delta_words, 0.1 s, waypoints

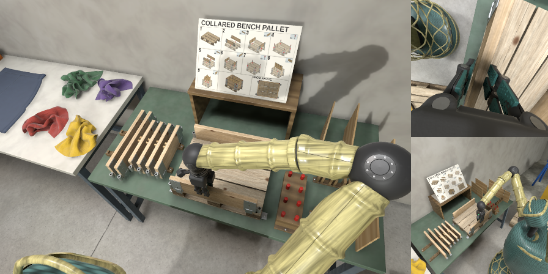R -102 895 430, 1 100 1, 33 -1 94, 30. Base. Camera 1062, -9 79 60, 99 11 0

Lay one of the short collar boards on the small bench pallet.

R left 4 up 40 away 4 tipaway 0 open 4 B500500500
